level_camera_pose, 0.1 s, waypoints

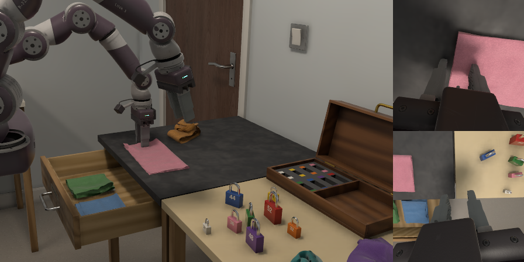R -25 313 1089, 25 96 13, 61 -5 -79, 30. L -178 529 1484, 0 100 0, 46 0 -89, 38. Base. Camera 1363, 1 31 95, 100 -2 0
R494578522525596513561495421030 L455632621500600500546500411038 B500500500

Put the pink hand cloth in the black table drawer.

L456633621500600500546500411038
